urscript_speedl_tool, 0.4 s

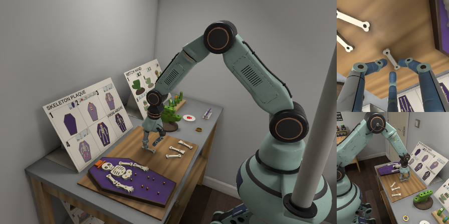R -21 641 875, -6 100 2, -100 -6 -5, 30, tips 0 -23 146, 20 11 146, -20 11 146. Base. Camera 695, 5 47 88, 99 -11 0

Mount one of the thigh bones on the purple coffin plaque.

speedl(in_tool([-0.016, -0.007, 0.021, 0.13, 0.06, 0.02]), a=5)
rq_move(203)
set_thumb([0.000, 0.004, 0.000])
set_index([0.000, 0.000, 0.000])
set_middle([0.000, 0.000, 0.000])
set_base([0.000, 0.000, 0.000])
